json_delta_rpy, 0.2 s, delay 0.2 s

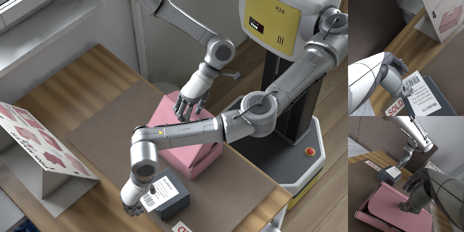R 530 28 201, 18 0 -98, 98 -2 18, 38, tips 14 24 134, 25 78 136, 7 78 135, -12 78 131. L 811 91 117, -40 8 -91, -90 18 41, 45, tips 14 -20 134, 25 -82 136, 7 -81 136, -12 -82 131. Base. Camera 1228 713 1591, -39 -43 -82, -70 71 -4

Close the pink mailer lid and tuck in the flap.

{"right": {"position": {"x": 1.3, "y": -0.6, "z": -15.3}, "rotation": {"roll": -0.2, "pitch": -4.2, "yaw": 0.1}, "grip": 0.34, "thumb": {"thumb_x": 0.5, "thumb_y": 3.2, "thumb_z": -0.4}, "index": {"index_x": -0.5, "index_y": -1.2, "index_z": -0.5}, "ring": {"ring_x": 0.0, "ring_y": -4.0, "ring_z": 0.0}}, "left": {"position": {"x": -0.3, "y": 0.2, "z": 0.2}}}
